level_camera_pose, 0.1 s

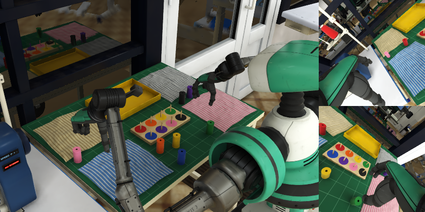R 206 791 1206, 0 100 0, -69 0 73, 57, tips 15 11 125, 24 83 125, 6 83 125, -10 41 66, -21 39 60. L -160 676 808, 0 100 0, 68 0 -73, 96, tips 15 12 123, 23 -106 124, 6 -106 125, -10 -40 66, -21 -39 60. Base. Camera 1764, 2 57 82, 100 -4 0
R551698552500600500431500573057t500500500i500500500m500500500r500500500l500500500 L460669452500600500568500427096t500500500i500500500m500500500r500500500l500500500 B500500500

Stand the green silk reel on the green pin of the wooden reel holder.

R557706552500600500431500573058r500499500 Ll501500500
